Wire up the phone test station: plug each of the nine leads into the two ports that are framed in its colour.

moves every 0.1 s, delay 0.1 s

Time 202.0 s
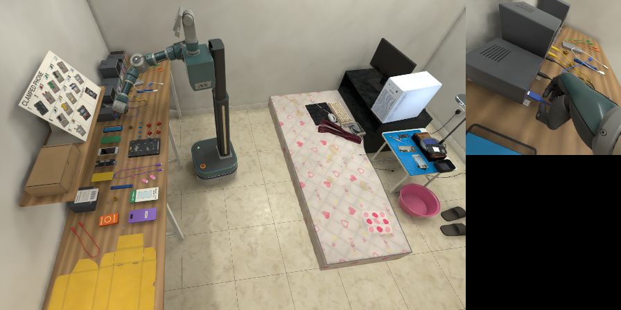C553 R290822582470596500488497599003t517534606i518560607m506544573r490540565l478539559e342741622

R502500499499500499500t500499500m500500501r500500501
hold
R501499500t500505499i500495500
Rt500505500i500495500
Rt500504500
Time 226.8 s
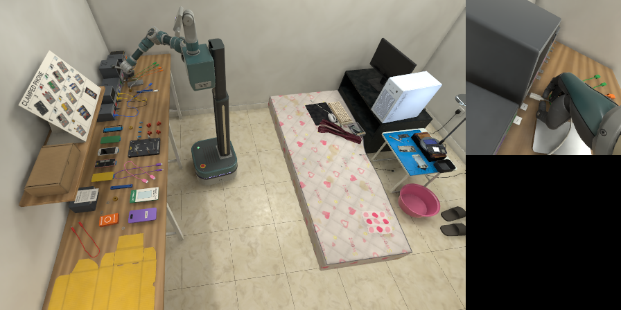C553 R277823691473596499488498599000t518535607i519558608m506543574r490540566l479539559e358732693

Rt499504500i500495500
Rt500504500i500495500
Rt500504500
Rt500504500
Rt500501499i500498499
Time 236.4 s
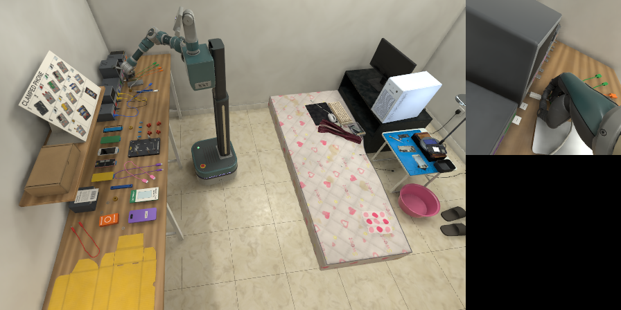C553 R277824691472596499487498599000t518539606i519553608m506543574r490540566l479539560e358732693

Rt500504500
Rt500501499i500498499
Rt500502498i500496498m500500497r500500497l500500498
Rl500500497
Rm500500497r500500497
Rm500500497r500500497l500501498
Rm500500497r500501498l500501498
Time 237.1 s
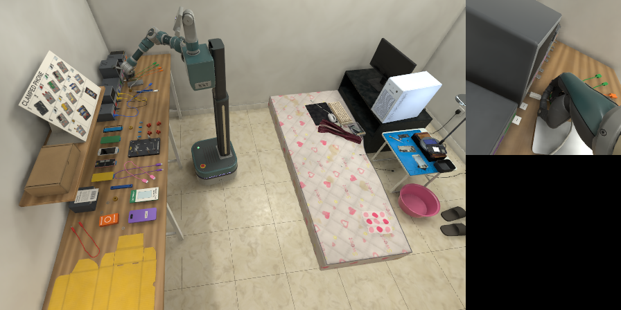C553 R277824691472596499487498599000t517540606i519551608m506543571r490540563l479539557e358732693

Rr500501498
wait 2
R502497499t500501499i500499499
R503493500i500501499m500500502r500500502l500500502
R507486500501500500500t500494500i499509500r500501503
R512480500501501500500t500498500i499505500m500500502r500501503l500500503
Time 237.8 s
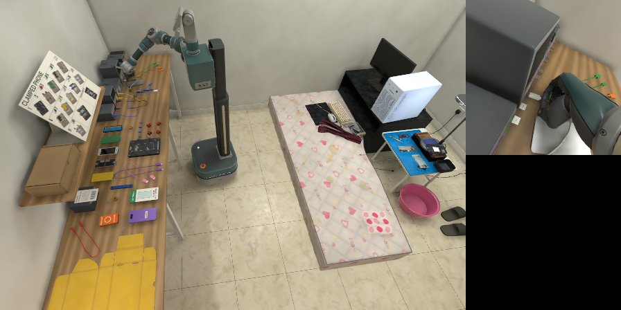C553 R278822691472596499487497599000t517539606i519553608m507543570r490541563l478540557e359731694

R518477500501504500500t500493501i499509501m500500502r500500502
R522478500500508500500t500497500i499504500m500500502r500500502
R525483497501514500500t500492501i499509500m500500502r500499501
R525488494501521501500t500494500m500500502r500499501l500499501
R522494490501527501500r500499501
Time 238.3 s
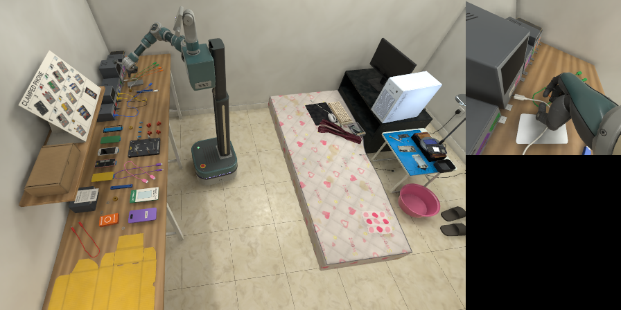C553 R290812690472596507511496599011t517529606i517566608m507543573r490540565l478540559e363727699

R521499489501531501500i500501500
R520502488502533501500l501500501
R521502488502534501500
R520500488502534501500
R521500489503534501500
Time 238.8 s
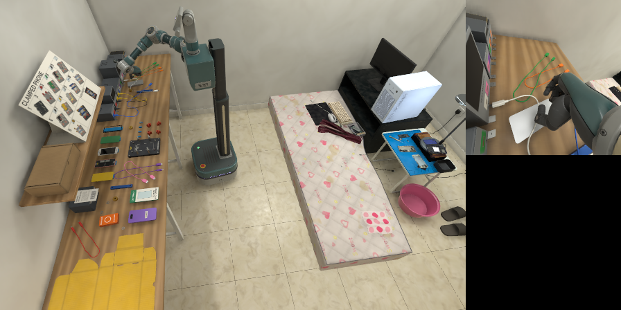C553 R299812686477594524559494580012t517528606i517566608m507543574r490540566l479539560e356730690

R520500488503534501500
R520500488502533500500
R520499489502533500500
R520500490502534500500e493507489
R519502490502534500500e493503489
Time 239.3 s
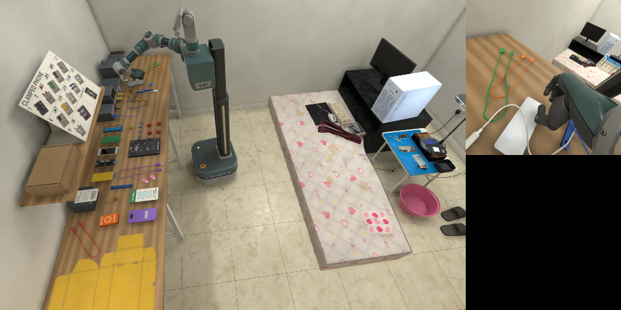C553 R311812680497592538596492527012t517528606i517566608m507543574r490540566l479539560e352735685

R518503490502533500500e495504492
R518505490502533500500
R518508491502532499500
R517509492502529499500
R515509492502524500500
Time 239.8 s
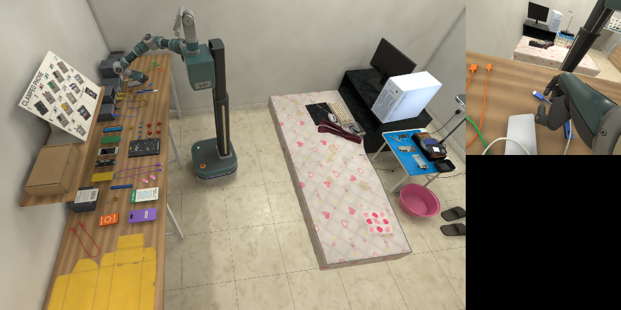C553 R320816676519590538596492473012t517528606i517566608m507543574r490540566l479539560e352738684

R512507494501516500500
R509504496501509500500
R506502497500504500500
R503500498
hold
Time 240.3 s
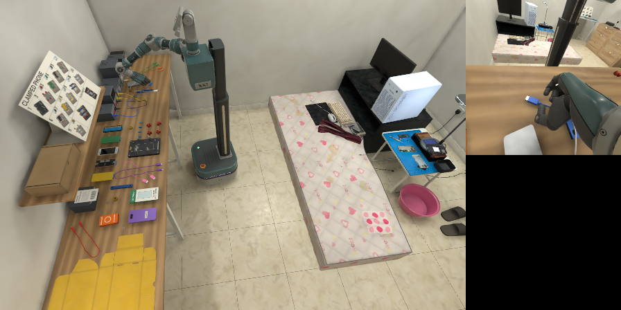C553 R322818674523590536592492461012t517528606i517566608m507543574r490540566l479539560e354740686

R501499499500500500500
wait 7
R505504502
R509509504500499501500
R512516506
R512519505
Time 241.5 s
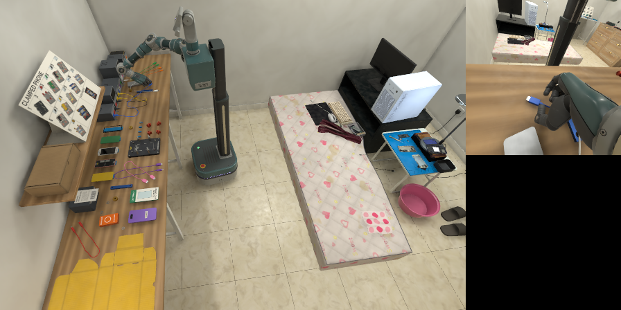C553 R325821676522590536592493462012t517528606i517566608m507543574r490540566l479539560e355741687

R508519503500499500500
R504515501
R501510500
R501505500
R502504500
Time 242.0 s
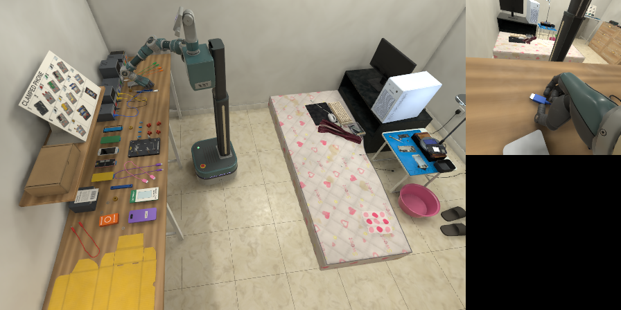C553 R326828676522590537593493463011t519529605i517566608m507543574r490540566l479539560e355744686

Rt499501502i500497500
Rt499503502i501495500
Ri501495500
Rt499503502i501495500
Ri500495500
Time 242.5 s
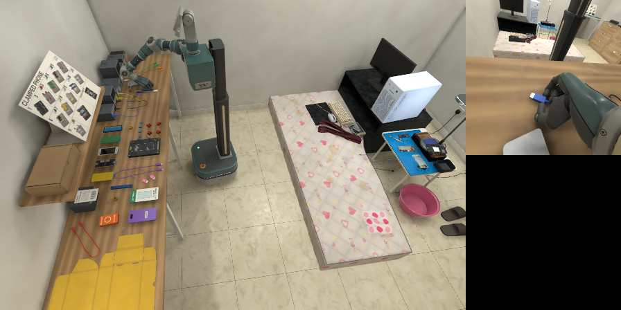C553 R326828677521591537593493463007t519531605i518561608m507543574r490540566l479539560e355744686

Rt498502501i500495500
Rt498500500i500497498l500500499
Rt499506498i501493496m500500498r500500497l500500497
Rt500511495i503489492m500500497
Rt500512495i503488493m500500497r500500497
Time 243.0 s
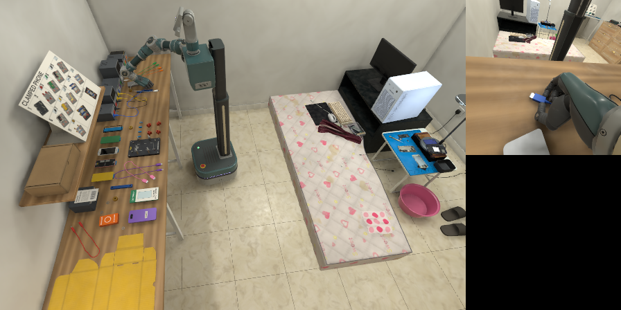C553 R326828677521591537593493463004t519532605i519559608m507543572r490540564l479539558e355744686

Rt500513495i503486492m500500497r500500497l501501498
Rm500500497r500500497l501501498
Rm500500497r500500497l501501498
Rm500500497r500500497l500500498
hold
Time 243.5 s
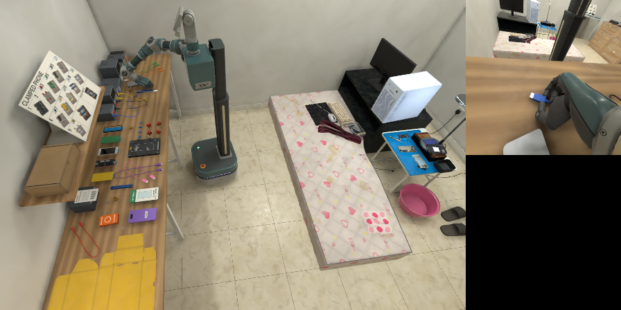C553 R326828677522590537593493463003t519533605i518559608m507543566r491540559l479540554e355744686

Rm500500497r500501497l500500498
R504503500
R507503499
R510503497m500501498r499501499l500501498
R512502496
R511502496t500509497i502490495l500500499
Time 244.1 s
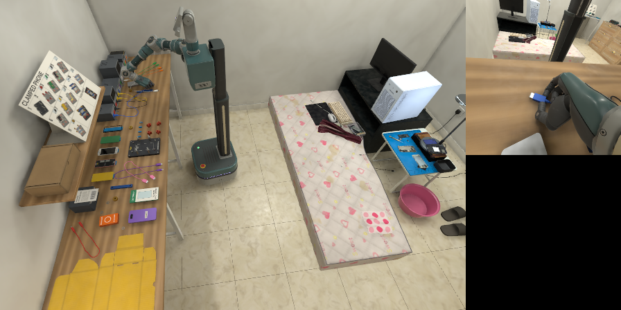C553 R329828676521590537593493463004t519533605i518559608m507544563r490541557l478541551e356743688

R508502498t500503499i501497499m500499501r501500500l500499501
Rt500499500i500501500
Rt500498500
Rt499497501i499502500
Rt499497501i499503500
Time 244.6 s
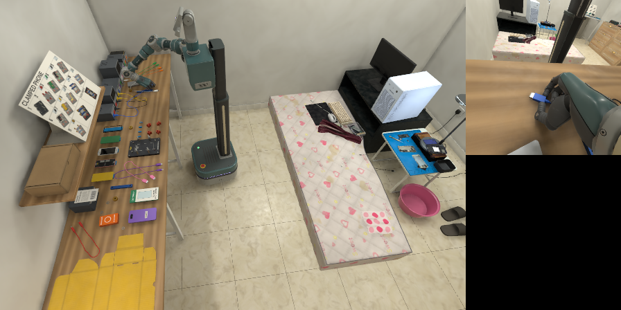C553 R330828675522590537593493463006t520532605i518561608m507543564r491541557l478540552e357743689

Rt499494502i499505500
Ri499505500
Rt499494501
Rt499494502
Rt499494502i500502501
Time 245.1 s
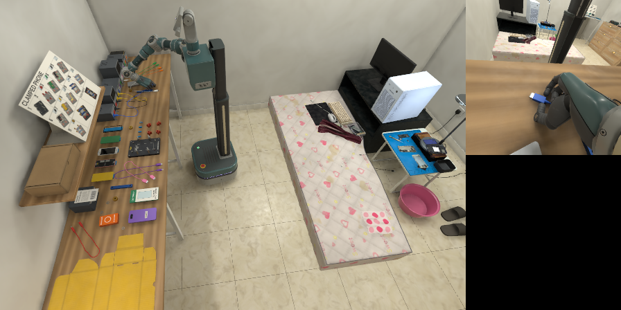C553 R330828675522590537593493463011t519529604i517566607m507543564r491541557l478540552e357743689

Rt498497503m499500510r499499509l501499507
Rt498500502i501497499m499500509
R501502500t498506500i501492497m500501505r499500504l500500503
Rt499510497i502487494m500500497r500500497l500501498
Rt497498502i499503501m500500502r500500502l500500502
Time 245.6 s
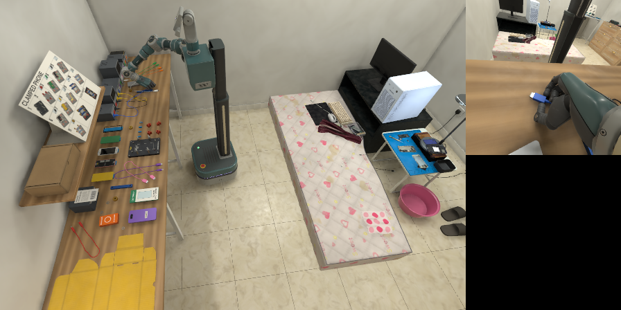C553 R330828675522591537593493463005t519532604i518560605m506543571r490541563l479540557e357743689

R503504500t497495503m500500502r500500502
R503505500501500499500t498498502i500501502m500501504r500500503
R502506500t499504500i501492498m500500499r500500499l500500499
R502506500t500510497i503486494m500500497r500500497l500500497
Rt499511497i502487494l501500497
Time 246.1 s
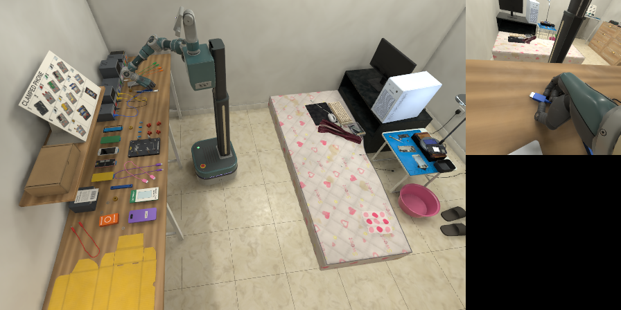C553 R330828675522591536593493463004t520533604i519560607m506543571r490540563l479539558e356743688

Rt499512496i502488494m500500497r500500497
Rm500500497r500500497l501501498
Rm500500497l500500498
Rm500500497r500500497l500500498
Rm500500497l500500498
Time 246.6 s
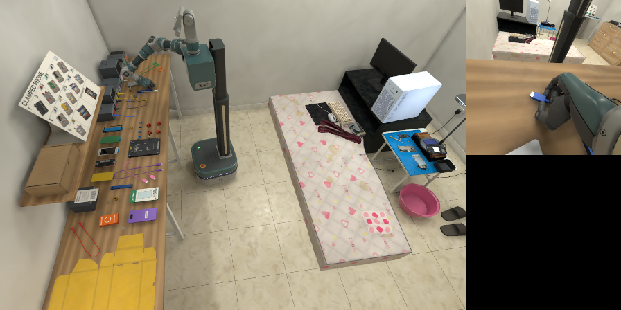C553 R330828675522590537593493463004t520534604i518560607m506543567r490540560l479539554e356743688

R501499500500500500500m500500497r500501497l500501498
hold
R501500499m500501498l500501498
hold
Rr499501499l500501499
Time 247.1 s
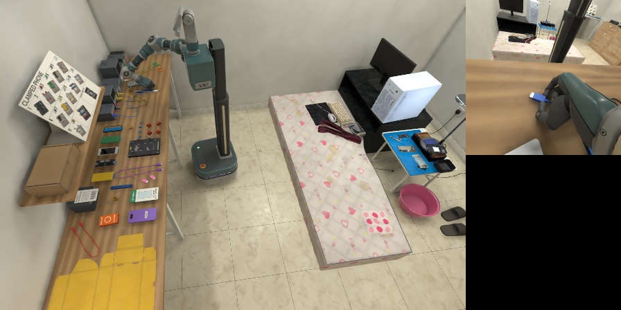C553 R329828675521590537593493463004t519534605i518560607m506544564r491541557l479541552e356743688

R501499499500500500500
hold
Rm500501499r500501499
hold
Rt501508496i502491495
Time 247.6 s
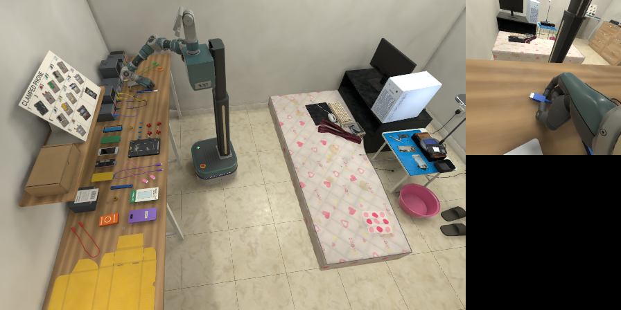C553 R329828675521591537593493463004t518534605i518560607m506545563r490542556l478542551e356743688

Rt500502499i500497499m500499501
Rt500499500i500501500r500499500
Rt500498500
Rt500497501i500502500
Rt500497501i500502500
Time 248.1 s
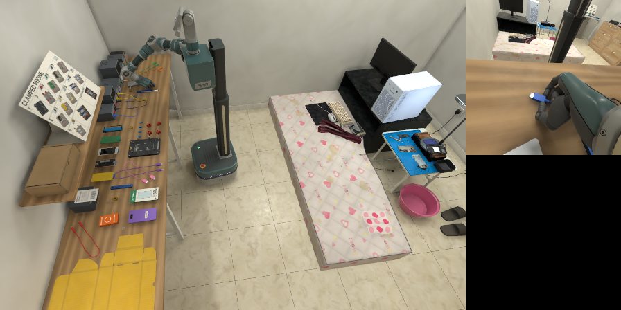C553 R329828675522591537593493463006t519532605i518562608m506544563r490541556l478542551e356743688

Rt500496501i500504499
Rt500496501
Rt500496500i500502500
hold
Rt499497500
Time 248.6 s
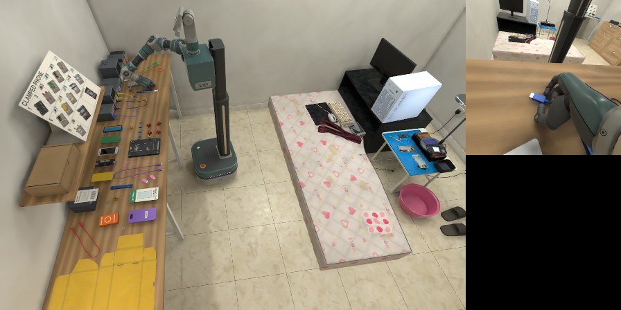C553 R329828675521591537593493463013t519528605i518566607m506544563r490541556l478542551e356743688

hold
Rt499499500
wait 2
R503501500t499500500
R504501500500500499500t499501500
R503496499
R501490497
R498484496501500499500t500501501m500500502r500500502l500499501
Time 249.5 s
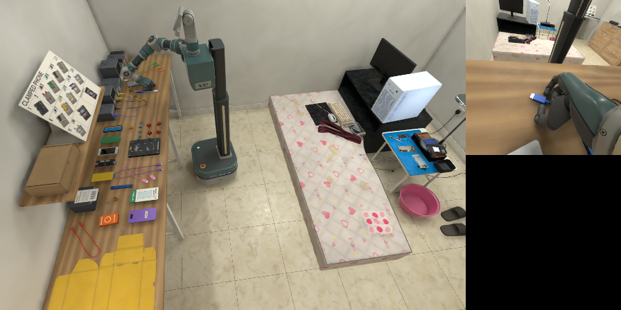C553 R330827675522590537593492463013t518528605i518566608m506544563r490541556l478542551e357743689

R496483495t500500501m500499506r500501504
R495485494t500500501m500500506r500499505l500498505
R496490495m500500506l500499504
R498494497m500500505r500498504
Rl500500502
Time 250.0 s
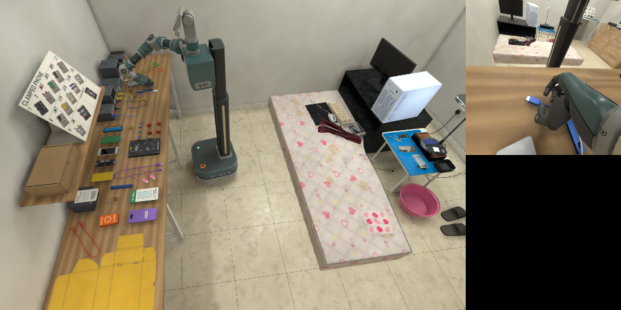C553 R327820673523590537592492463012t518528606i518566608m506544572r490540562l478540556e356740688

Rr500500502
Rm500500501r500500502l501500502
Rm500500501r500500502
Rr500500502l501500502
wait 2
R505503502
R508507504499499501500
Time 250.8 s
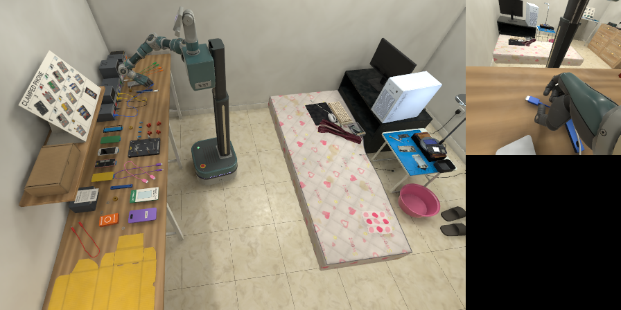C553 R327820673523590537592492463012t518528606i518566608m506543574r490540566l479539559e356741688

R509513506
R507515505
R505515503
R503511500
R501507499
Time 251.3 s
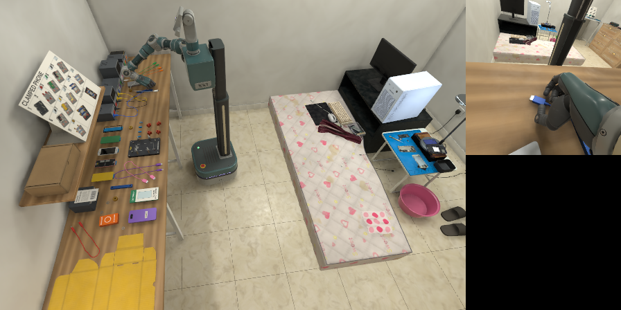C553 R330828676522590537593492464012t518528606i518566608m506543574r490540566l479540559e357743689

R501505499i499500500
Rt498499501
R502504500500499500500t498501502i500497500
Rt498503502i501495500
Rt498503502
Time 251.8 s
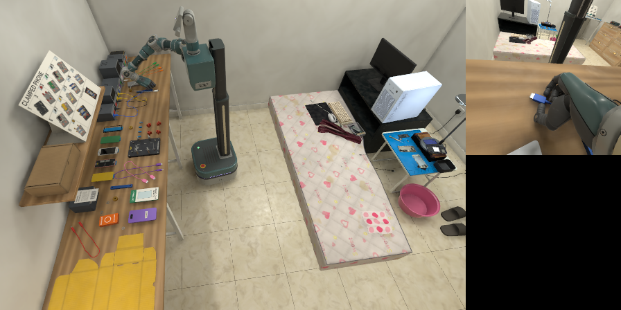C553 R330828675521591537593493464010t520529605i518565608m506543574r490540566l479540559e357743689

Rt498503502i501495500
Ri500495500
Rt498503501i500495500
Rt498501500i500498498
Rt498506498i501494496m500500497r500500498l500500498
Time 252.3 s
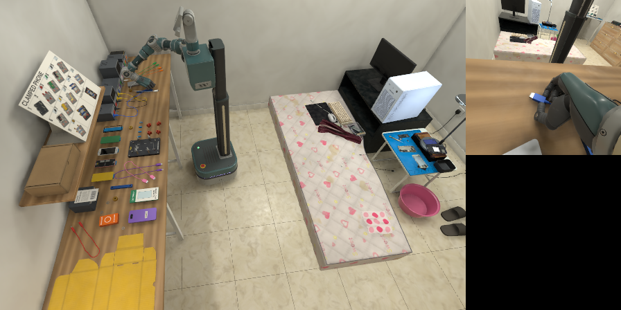C553 R330828675521591537593493464005t520531605i518559608m506543574r490540566l479540559e357743689

Rt499511495i502489493r500500497
Rt499511495m500500497l500500497
Rt499513495i503486493m500500497r500500497
Rm500500497r500500497l501500498
Rt499512495m500500497r500500497l501501498
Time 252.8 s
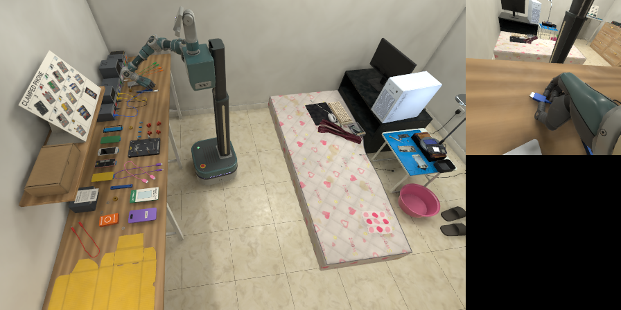C553 R330828675521591537593493464004t520533605i518559608m506544570r490540562l479540556e357743688

Ri503486492m500500497r500500497l500501498
hold
R504504500m500500497r500501497l500500498
R507504499
R510503498m500500497l500501498
R512503497
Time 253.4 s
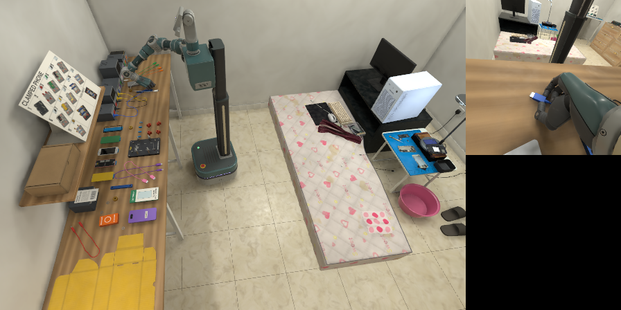C553 R330828675521590537593493464004t520533605i518559608m506544565r491541558l479541553e357743689

R512503497t499509496i502489494m500501499r500501499
R509503498t500503499i501496499m500500501r500501500l500499500
Rt500499500i500501500r500500501l500499501
Rt500498500r500499501
Rt500497500i500502500
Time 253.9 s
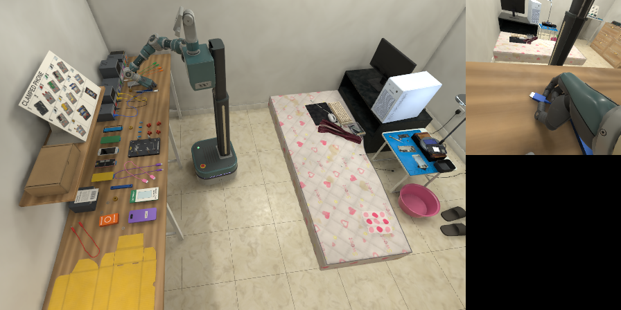C553 R333828674521590537593493464005t521532605i518560608m506544564r491541558l478541553e358743691

R503502500t499497501i499503501
Rt499495502i499505501
Rt499495502i499506501l501500500
Rt499494502i499506501
hold
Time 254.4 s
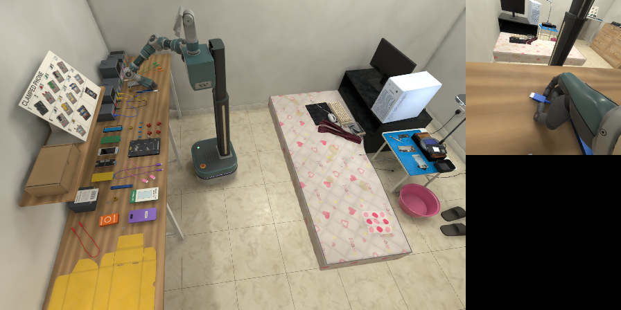C553 R334828674521590537593492464010t520530604i518564608m506544564r491540558l479541553e358743691

Rt499494502
hold
Rt496497502i500501500m500500510r499500508l500499507
Rt497503501i501495498m500500508r499500507l500499506
Rt498508499i502490496m500500504r500501503l500500502
Rt498512497i502487494m500500497r500500497l500500498
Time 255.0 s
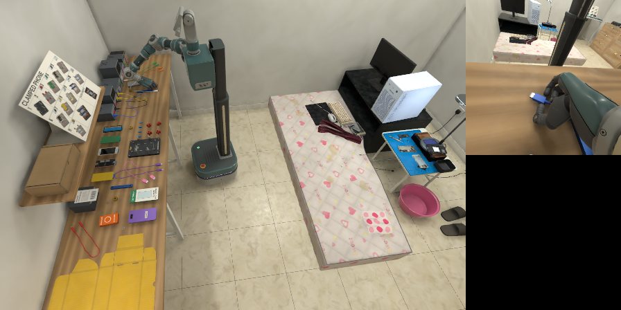C553 R334828674521590537593493464010t520529605i518564607m506543572r490540564l479539558e358743691

R502504499t497498502i499505502m500500502r500500502l500500502
R502505500t497495503m500500502r500500502l500500502
R503506500t498500501i500498501m500500503l500500502
Rt499506499i502489496m500500498r500501498l500500498
Rt499511497i503485494m500500497r500500497
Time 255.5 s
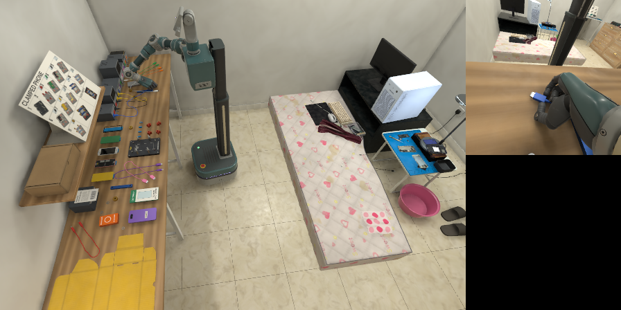C553 R333828674521591536593493464006t520532604i518562607m507543573r490540565l479539558e358743691

Rt499511497i502488495m500500497r500500497
Rt499512497m500500497r500500497l501501498
Ri502488494m500500497r500500497l501501498
Rm500500497l501501498
Rt499511496m500500497r500501497l500500498
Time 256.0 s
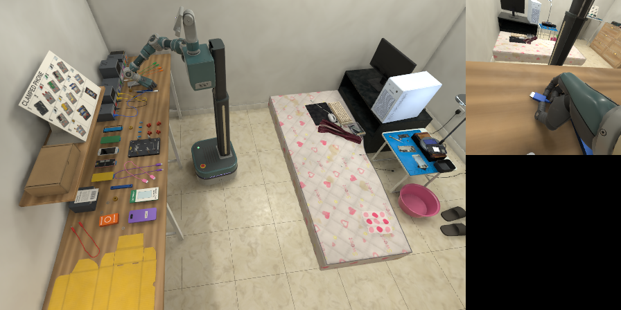C553 R333828674521591537593493464004t520533604i519560608m507543567r490541560l479540555e358743691

hold
R501499500500500500500i501487493m500500497r500501498l500500498
hold
R501500499m500501498r499501498l500501498
hold
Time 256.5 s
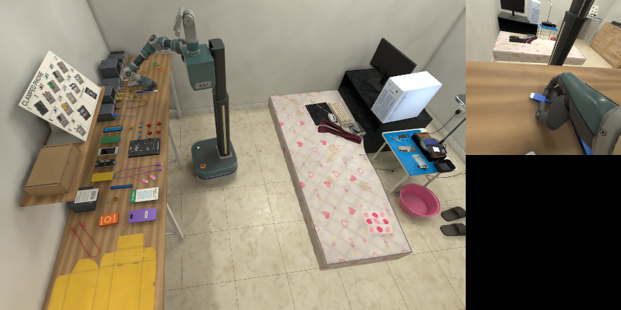C553 R333828674521591537593493464003t519534605i518560608m507543564r490542557l479540552e358743691

R501499499
hold
hold
hold
hold
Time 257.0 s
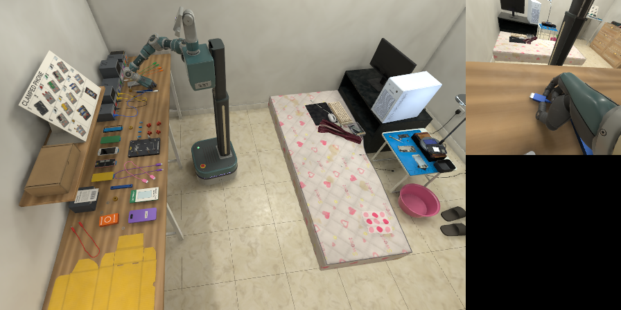C553 R333828674521591537593493464004t518534605i518560608m507544563r490542556l478541551e358743691

Rt500506497i501493497
Rt501500500i500499500
Rt500499500i500501500
Rt500498500i500502500
Rt500497500i500502499
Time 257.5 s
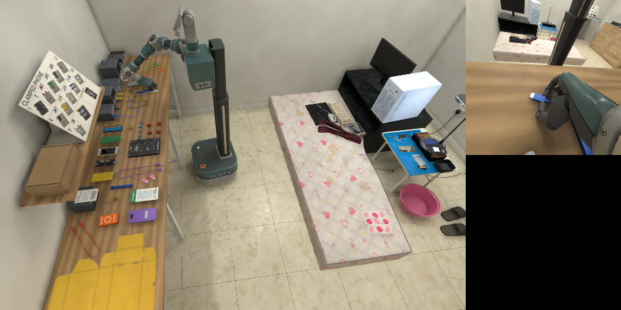C553 R333828674521591537593493464005t519533605i518561609m507544563r490542556l478541551e358743691

Rt500496500i500502499
Rt499495501i499503499
Rt499496500
Rt499497500i500502500
hold
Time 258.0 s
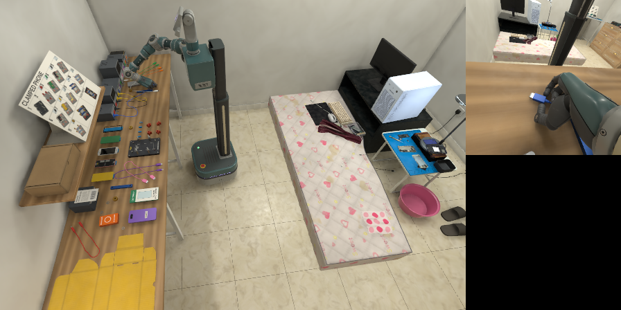C553 R333828674521591537593493464012t518528605i518565607m507544563r490542556l478541551e358743691

Rt500498501
hold
Rt500499501
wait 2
R503501500
R504501500500500499500t500500501
R504498500
R503493500
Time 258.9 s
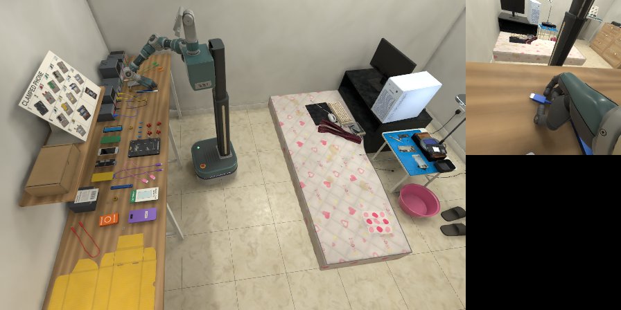C553 R333828674521591537593492464013t518527606i518566607m507544563r490542556l478541551e358743691

R502490500
R501491499t500501500m500499505r500500503l500500503
R501495499t499501500m500498507r500499504l500499503
Rm500500509r500498508l501498506
hold
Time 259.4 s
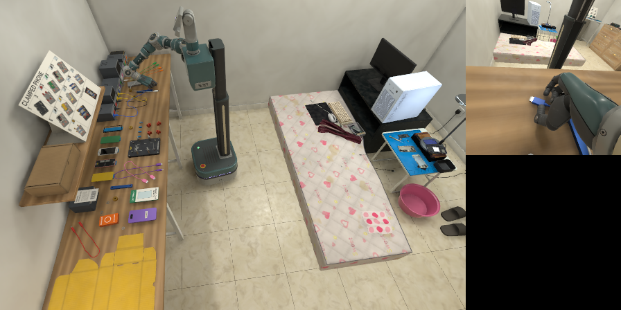C553 R334825674522590537593492464012t518528606i518566607m507543570r490541560l478540555e359741692

Rm500501504l500500503
Rr500500502l500500502
Rr500500502
hold
Rl501500501
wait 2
R502498499501499500500
R502499498501497500500
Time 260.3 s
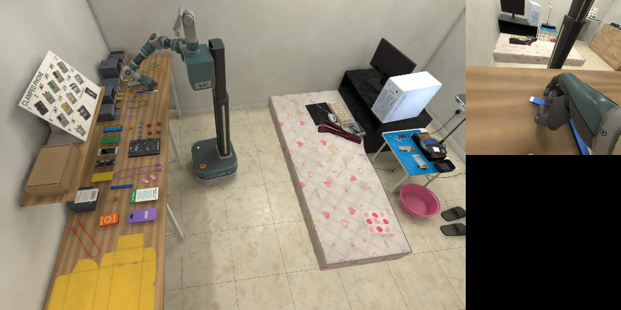C553 R334825674522590537593492464012t517528606i518566607m507544574r490540566l479539559e359741692

R502503498
R501508499500498501500
R501509500
R501508500
R502506500
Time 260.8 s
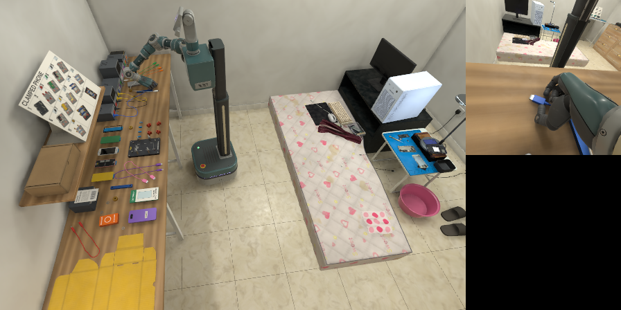C553 R334827674520590538594493467012t517528606i518566607m507544574r490540566l479539559e358743691

R502505500
Rt499502501i500498500
Rt499504501i500495500
hold
Ri501495500
